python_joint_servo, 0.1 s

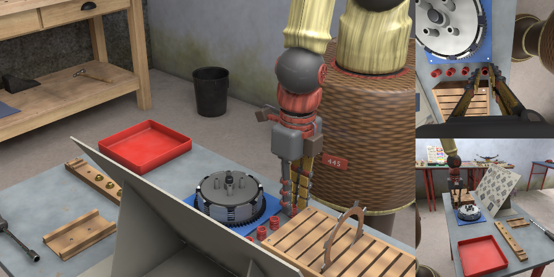R joints 0 8 47 109 -1 17 -79, 428 3 35, -1 0 -100, -98 17 1, 22. Torso joints 271. Camera 1154 331 620, -71 -51 -49, -57 82 -3
arm.servo_j([-0.009, 0.143, 0.817, 1.894, -0.010, 0.292, -1.379])
arm.gripper.move(0.022)
torso.move(0.271)

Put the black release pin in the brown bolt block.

arm.servo_j([-0.008, 0.137, 0.816, 1.898, -0.010, 0.293, -1.379])
arm.gripper.move(0.032)
